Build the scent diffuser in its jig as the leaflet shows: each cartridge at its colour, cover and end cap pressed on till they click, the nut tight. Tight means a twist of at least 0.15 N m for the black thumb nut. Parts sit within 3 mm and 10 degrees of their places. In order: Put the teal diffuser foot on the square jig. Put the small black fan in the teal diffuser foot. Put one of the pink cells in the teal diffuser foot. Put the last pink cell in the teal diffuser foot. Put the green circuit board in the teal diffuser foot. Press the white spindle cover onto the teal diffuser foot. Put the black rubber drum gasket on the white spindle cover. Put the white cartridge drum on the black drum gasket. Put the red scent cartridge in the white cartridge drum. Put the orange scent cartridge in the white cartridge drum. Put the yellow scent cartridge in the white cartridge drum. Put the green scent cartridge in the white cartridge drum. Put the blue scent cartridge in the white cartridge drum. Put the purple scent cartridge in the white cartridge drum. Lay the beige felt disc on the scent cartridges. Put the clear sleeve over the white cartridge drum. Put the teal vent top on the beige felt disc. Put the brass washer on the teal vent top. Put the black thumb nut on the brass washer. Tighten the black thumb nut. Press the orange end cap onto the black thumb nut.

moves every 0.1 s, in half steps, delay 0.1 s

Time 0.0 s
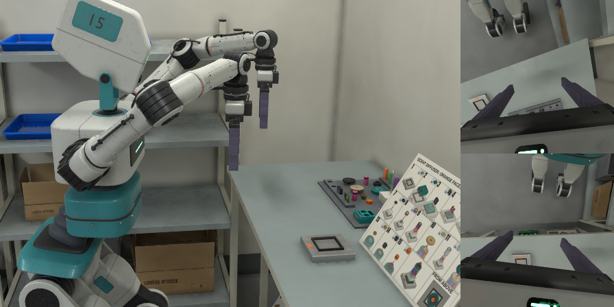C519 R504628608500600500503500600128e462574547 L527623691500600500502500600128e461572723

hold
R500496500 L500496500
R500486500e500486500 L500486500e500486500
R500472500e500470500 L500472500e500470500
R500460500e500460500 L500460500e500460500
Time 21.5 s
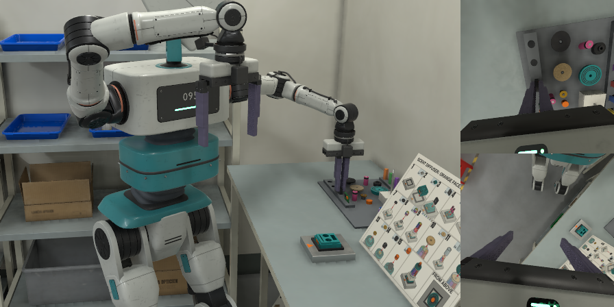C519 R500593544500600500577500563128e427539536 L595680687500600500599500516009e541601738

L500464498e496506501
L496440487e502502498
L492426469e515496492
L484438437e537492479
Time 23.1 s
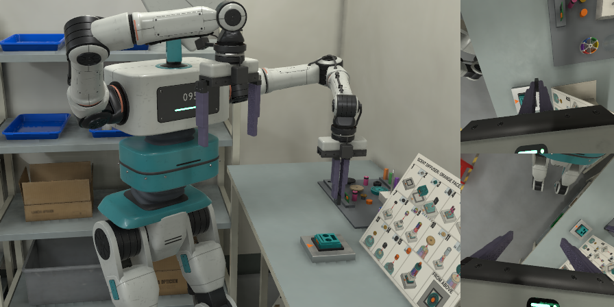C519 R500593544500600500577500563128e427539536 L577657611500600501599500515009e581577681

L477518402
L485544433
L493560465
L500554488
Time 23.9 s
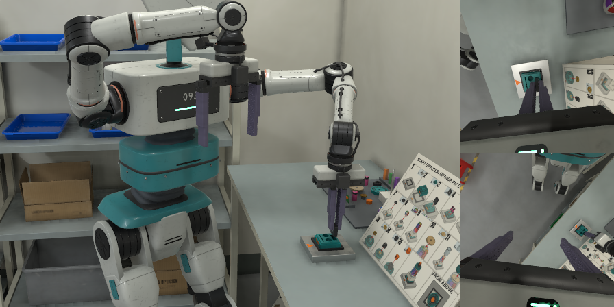C519 R500593544500600500577500563128e427539536 L573670591500600500599500515009e582580663

hold
hold
L500506500
L502514500
L500516500
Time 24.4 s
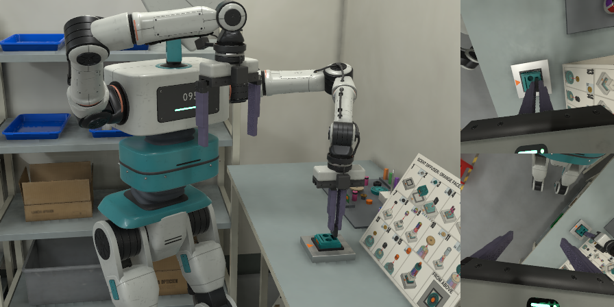C519 R500593544500600500577500563128e427539536 L573670591500600500599500515009e582581663

L500514500
L500510502
hold
hold
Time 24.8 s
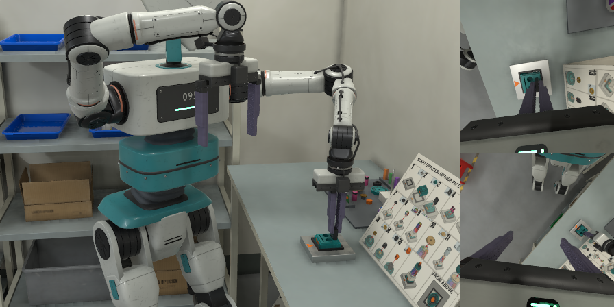C519 R500593544500600500577500563128e427539536 L573672591500600500599500515009e582582662

L500496498
L500484500
L500482500
L500486500
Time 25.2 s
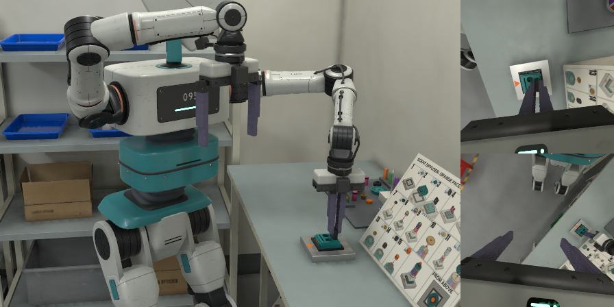C519 R500593544500600500577500563128e427539536 L573671592500600500599500515009e582581663

L500492500
hold
hold
hold
hold
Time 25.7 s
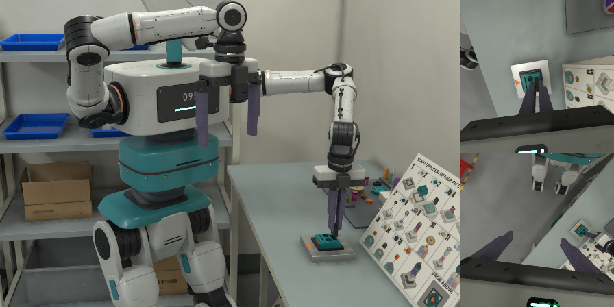C519 R500593544500600500577500563128e427539536 L573670592500600500599500515009e582581663

L500506500
L498514498
L498516498
L500514500
L502510500
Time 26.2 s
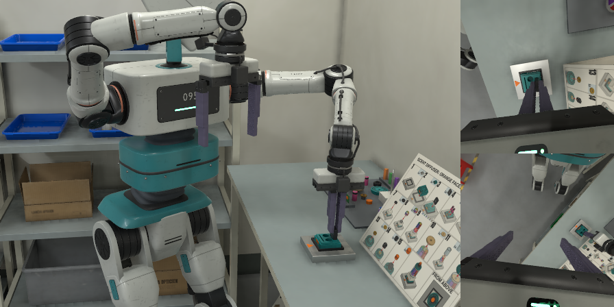C519 R500593544500600500577500563128e427539536 L573672591500600500599500515009e582582662

hold
hold
hold
hold
hold
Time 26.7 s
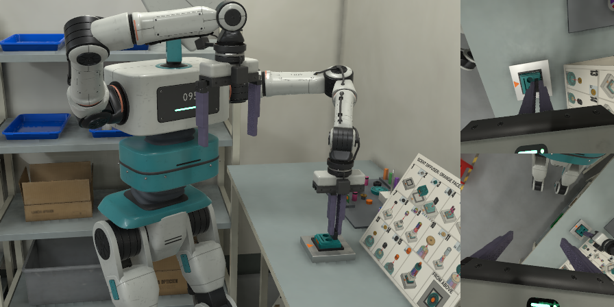C519 R500593544500600500577500563128e427539536 L573674591500600500599500515009e582582662

L500506500
L500514500
L500516500
L500512500
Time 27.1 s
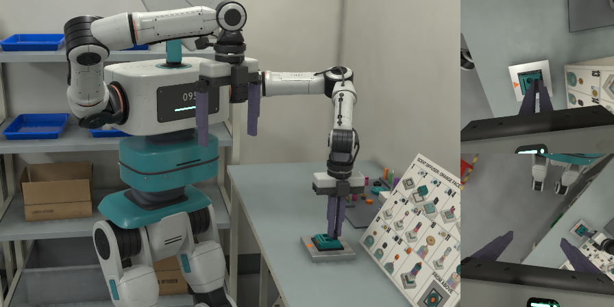C519 R500593544500600500577500563128e427539536 L573676592500600500599500515009e582583662

L500508500498500500500
hold
hold
hold
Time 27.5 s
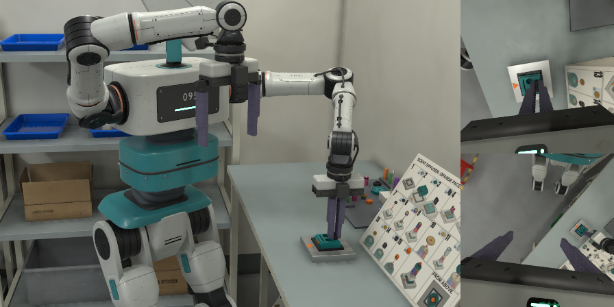C519 R500593544500600500577500563128e427539536 L573677592500600500599500515009e582584662

L500502500500500500510
L500502500500500500506
hold
hold
hold
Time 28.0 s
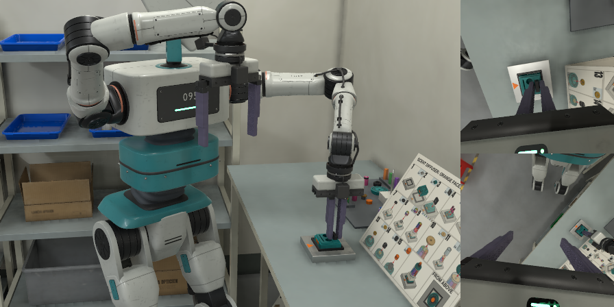C519 R500593544500600500577500563128e427539536 L573677592500600500599500515015e582584662

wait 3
L500482500e498484498
L500462500
L505438511500502500500
L512424530500504500514
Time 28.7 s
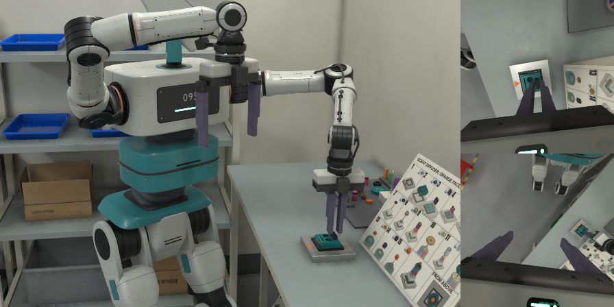C519 R500593544500600500577500563128e427539536 L574669592500600499599500514015e582580665

L526438562502510500500
L538464590502514500500
L546486609502516500500
L551496616500516500500e480518616
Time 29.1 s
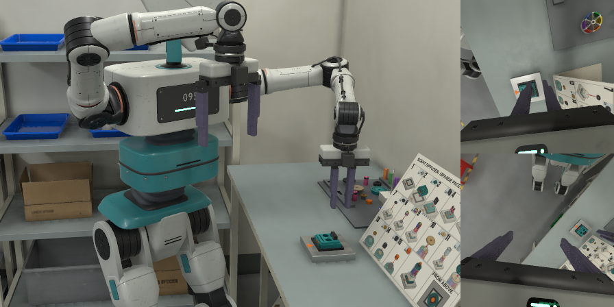C519 R500593544500600500577500563128e427539536 L581659611500600499600500505029e580579685

L550500618500518500500e470524613
L550500618502518500500e461528608
L550500618502516500500
L550500618502516500500
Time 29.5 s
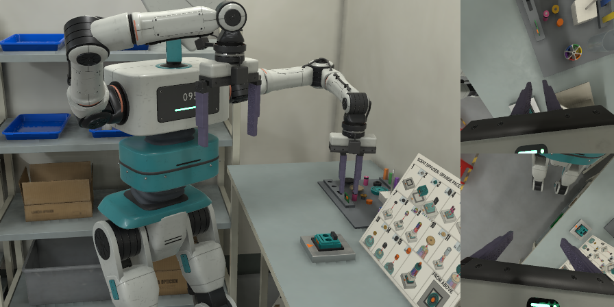C519 R500594544500600500577500563128e427539536 L591659634500600499600500493029e574584705

L552500618502518498500
L552500618502518498500
L552500618502516500500
L552498618502516500500
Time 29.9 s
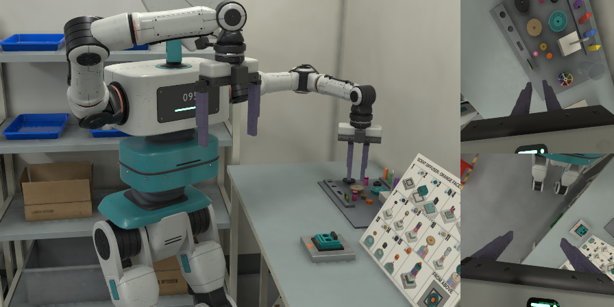C519 R500593544500600500577500563128e427539536 L601659660500600499598500480029e562592723

L552498618502516498500
L552500618502518498500e466522526
L552500618502518498500
L551500616502516498500
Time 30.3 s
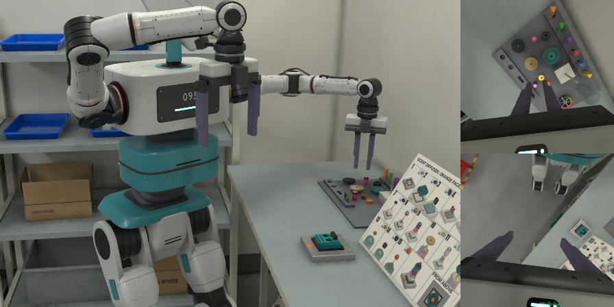C519 R500593544500600500577500563128e427539536 L614659689499600499594500465029e551598732

L549508612502516498500
L545522599502514498500e498502502
L533548569502510498500e502502498
L519564539502506498500e505504497
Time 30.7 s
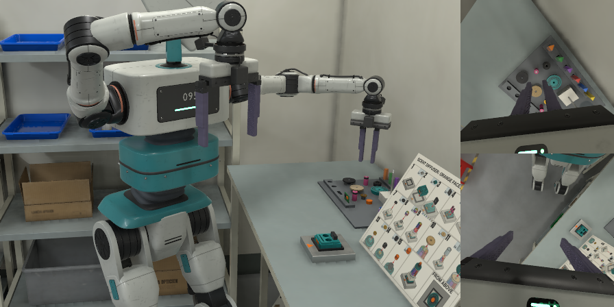C519 R500594544500600500578500563128e427539536 L621663709499600499590500457029e550598733

L510556516
L506536503
L502518500
hold
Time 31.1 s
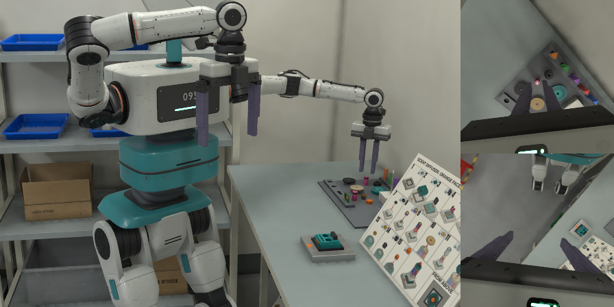C519 R500593544500600500577500563128e427539536 L623673713500600499589500455029e551599732

hold
hold
hold
L500514498
L498528498
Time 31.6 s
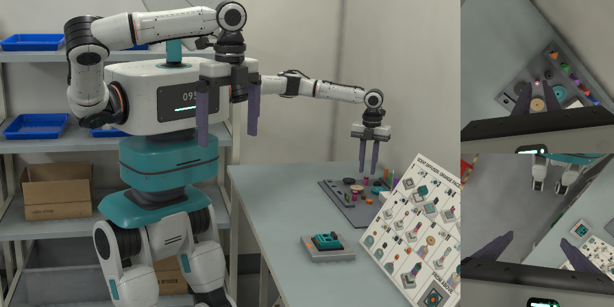C519 R500593544500600500577500563128e427539536 L623675712500600500589500455029e551599732

L498530498
L500526500
L500514500
L500504500
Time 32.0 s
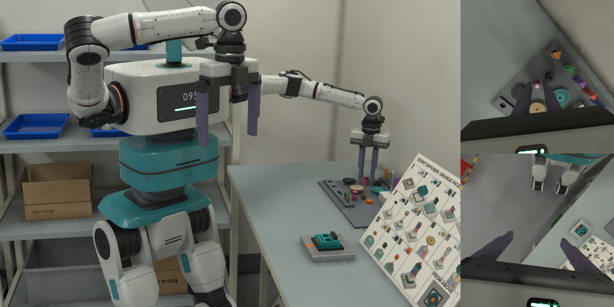C519 R500593544500600500577500563128e427539536 L623680712500600500589500455029e551599731

hold
L500500500500500500478
hold
hold
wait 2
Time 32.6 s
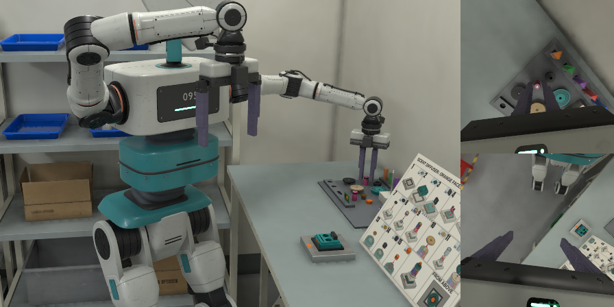C519 R500593544500600500577500563128e427539536 L623680712500600500589500455015e551599731

hold
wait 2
L500482500
L500460498
L494436485500502500500
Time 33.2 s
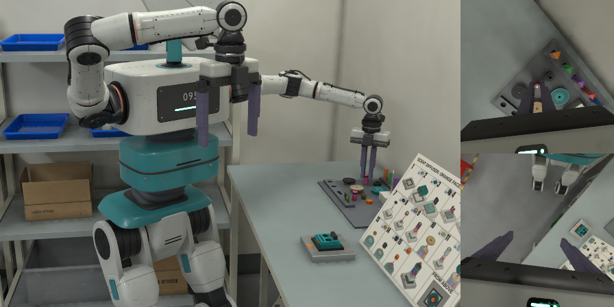C519 R500593544500600500577500563128e427539536 L623676712500600500589500455015e551598732

L484420468500504500500e493502505
L469434435502510500500e498504502
L457460403502514502500e505500497
L449478388500516502500e513492492
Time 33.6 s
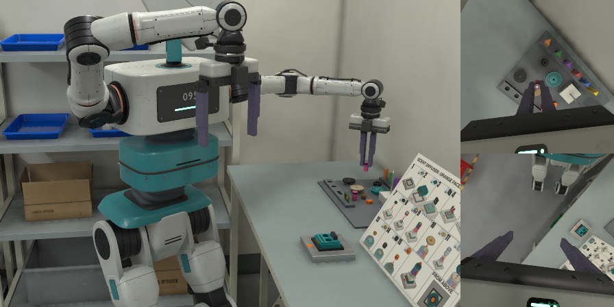C519 R500594544500600500577500563128e427539536 L617662698501600501586499449015e550599733

L446486379498516502500e520488487
L444490377498518502500e529488478
L444490377500518502500e539484469
L444490377500516502500e546478460
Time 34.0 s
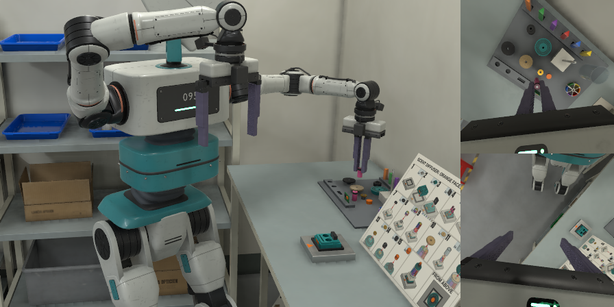C519 R500593544500600500577500563128e427539536 L607659675501600501580500440015e554597730

L444490377498516502500
L444490379498518502500
L444490379498518502500
L446490378498518502500
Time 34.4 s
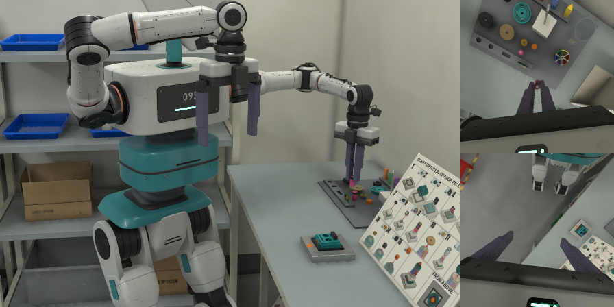C519 R500593544500600500577500563128e427539536 L595657649501600501571500430015e565590720

L446490378500518502500
L444490377500516502500e547458395
L444490379498516502500e535456390
L446488379498518500500e526462382
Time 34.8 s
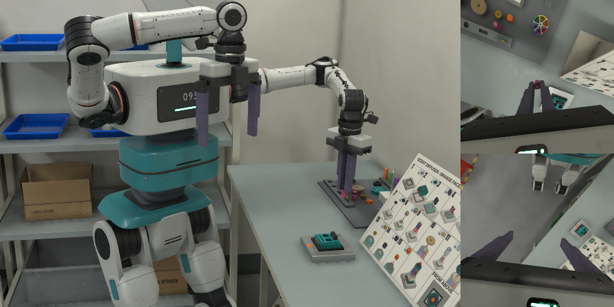C519 R500594544500600500578500563128e427539536 L582655618500600501560501420015e579579692

L448488380498518500500e517470379
L449498384498516502500
L454514397498514502500
L468540427498510500500
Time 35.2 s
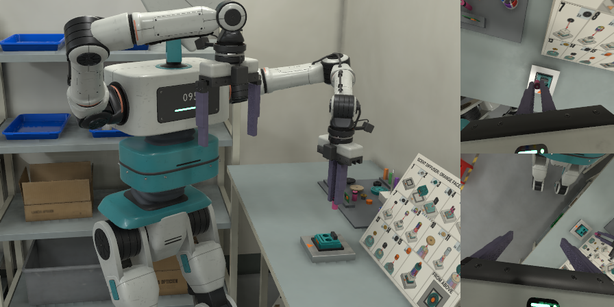C519 R500593544500600500577500563128e427539536 L571655593500600501550501413015e581575666

L484562457
L495558481496502499500
L501540496
L502520500
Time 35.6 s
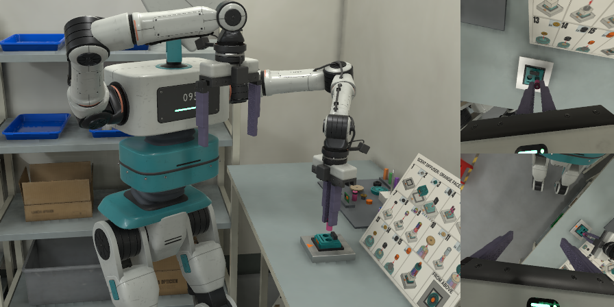C519 R500593544500600500577500563128e427539536 L569666587500600500547500412015e581579659

hold
hold
hold
hold
L500514502502500500500e499498494
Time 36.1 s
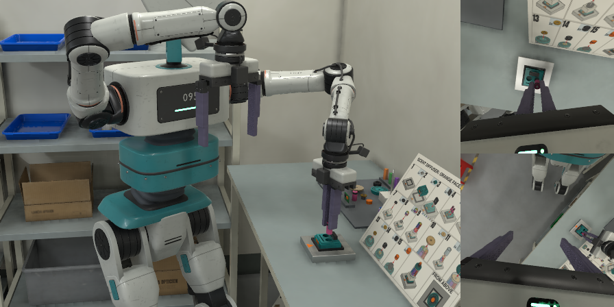C519 R500593544500600500577500563128e427539536 L569667587500600500547500412015e581580659

L502528502
L500532498
L500530500
L500528500
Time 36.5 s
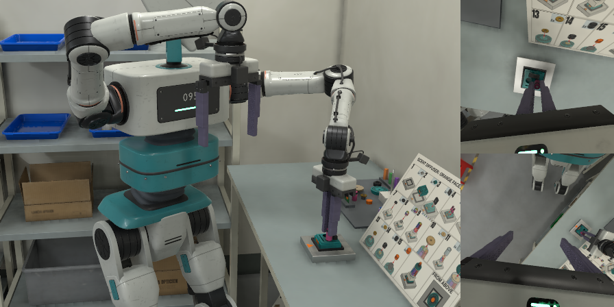C519 R500593544500600500577500563128e427539536 L569672588500600501547501412015e581581658

L500524500
L500514500
hold
hold
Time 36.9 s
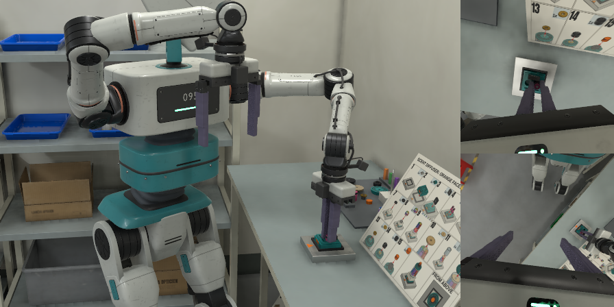C519 R500594544500600500577500563128e427539536 L569676588500600501547501412015e581583657

L500500500500500500510
L500500500500500500506
hold
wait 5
L500486500
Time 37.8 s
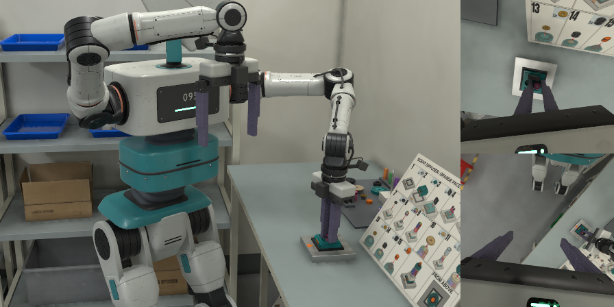C519 R500593544500600500577500563128e427539536 L569676588500600501547501412021e581583657

L502466500
L505438509500502500500
L507422523500504500507e501464535
L519434551500508500500e503472563
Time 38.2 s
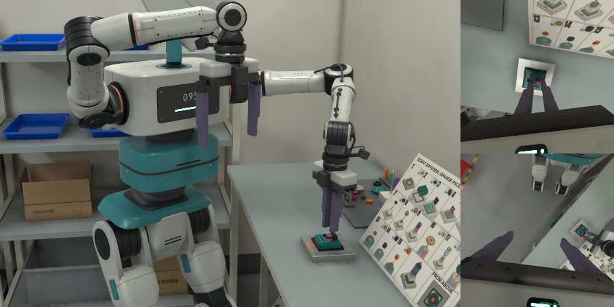C519 R500593544500600500577500563128e427539536 L570664590500600500546500411021e581578662

L532460579502514500500e504488589
L541482600502518500500e499504607
L545496611500518500500e490514616
L547502615500518500500
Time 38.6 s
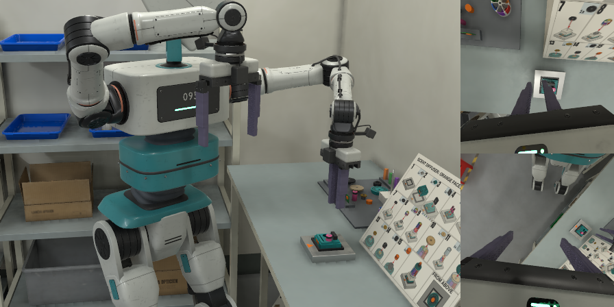C519 R500594544500600500577500563128e427539536 L578658611501600500535500406028e580578685

L547500613502520500500
L547500613502520500500
L547500615502520500500
L547500615502518500500
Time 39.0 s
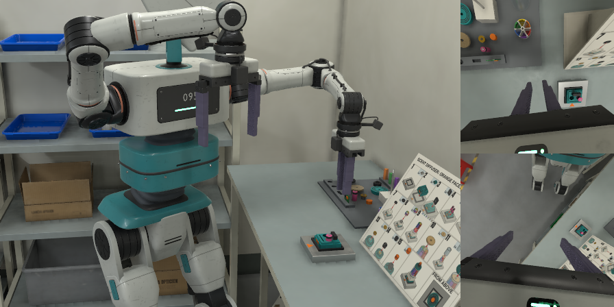C519 R500593544500600500577500563128e427539536 L588658636500600500520500402028e572586710

L547500613502518500500
L547500613502520500500
L547502613502520500500
L544514605502518498500e451528546
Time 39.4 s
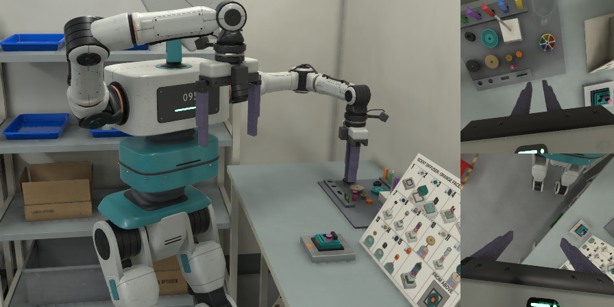C519 R500593544500600500577500563128e427539536 L597658658499600499507499400028e562592723

L538530592502516498500e459524535
L526548562502510500500e475516519
L516562532502504500500
L508554513500502498500
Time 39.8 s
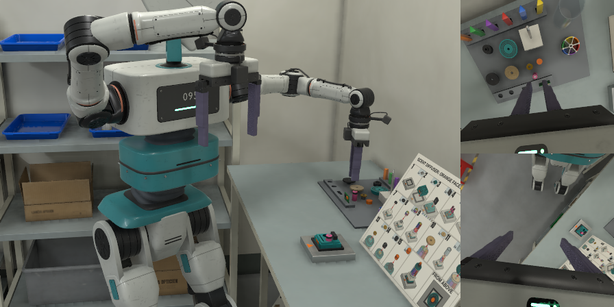C519 R500593544500600500577500563128e427539536 L603667676499600500498500400028e553597731

L501536504
L498518500
hold
hold
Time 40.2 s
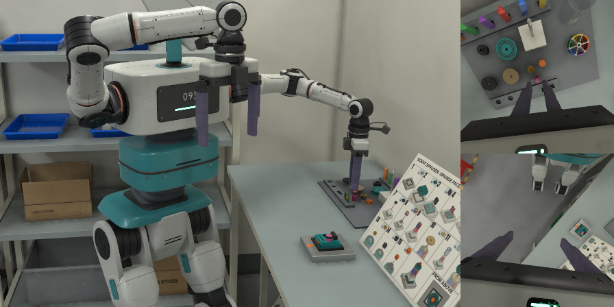C519 R500593544500600500577500563128e427539536 L604674677500600500497500400028e552597731

hold
hold
L500488500500504500500
L500478500500510500500
L502476500500522500500
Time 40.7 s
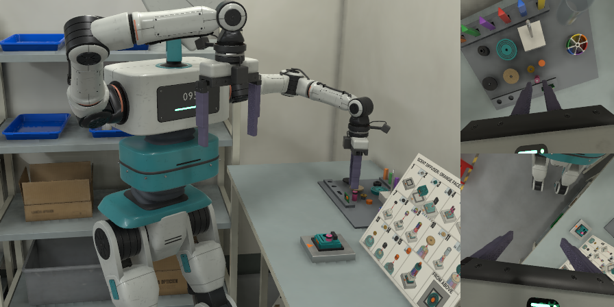C519 R500593544500600500577500563128e427539536 L604671677500600500494500400028e552597731

L502482502500534500500
L500498502500532500500
L500514502500520500500
L500522500500510500500
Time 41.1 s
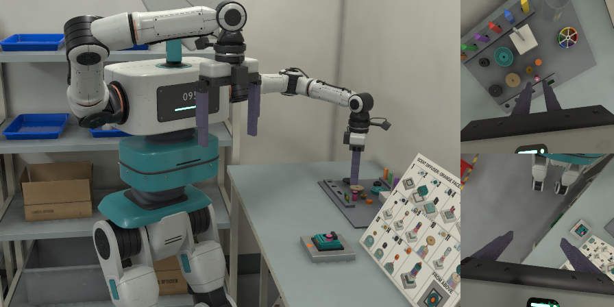C519 R500593544500600500577500563128e427539536 L604670677500600500473500404028e552596731

L500522500e500504500
L500514500e503508496
hold
hold
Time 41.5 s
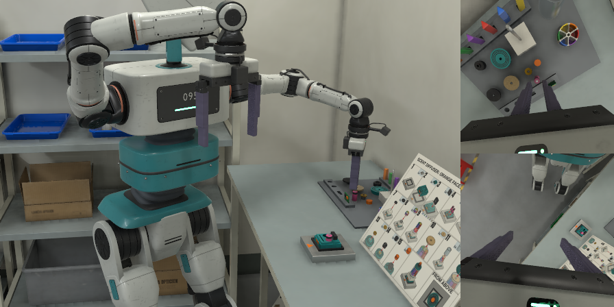C519 R500593544500600500577500563128e427539536 L604673677500600500471500404028e552597731

hold
hold
L500514500
L500528500
L500532500
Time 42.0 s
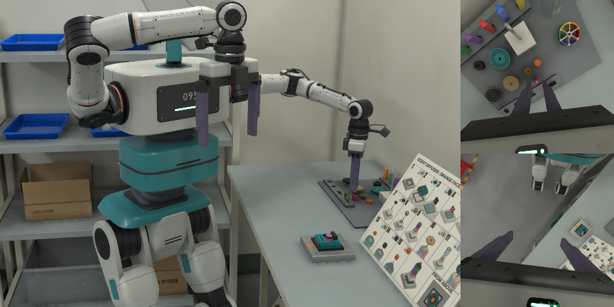C519 R500593544500600500577500563128e427539536 L604676677500600500471500404028e553597731

L500526500
L498514500
L500504500
hold
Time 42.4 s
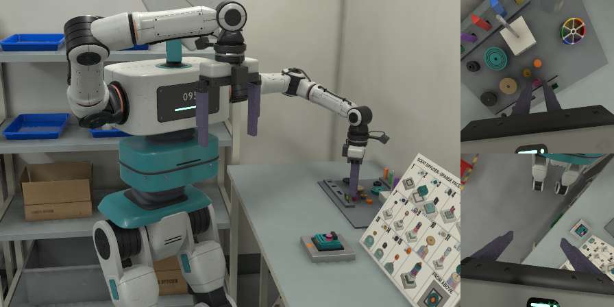C519 R500593544500600500577500563128e427539536 L604680677500600500471500404028e553596730

L500500500500500500479
hold
hold
hold
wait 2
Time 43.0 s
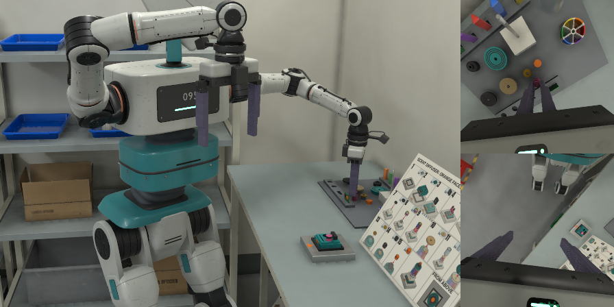C519 R500593544500600500577500563128e427539536 L604680677500600500471500404015e553596730

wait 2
L500484500
L500464500
L498436498
L495412491e500506498
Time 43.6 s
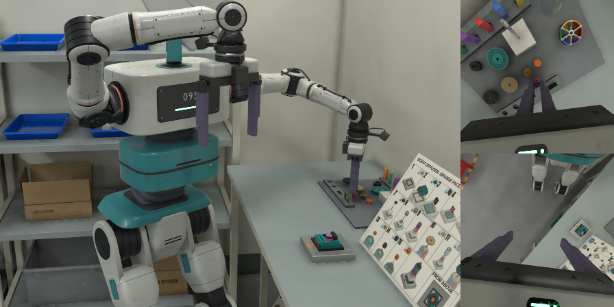C519 R500593544500600500577500563128e427539536 L604674677500600500471500404015e552597731

L486414470502502500500
L474430442502506502500
L461456414502508502500
L452478396500510500500
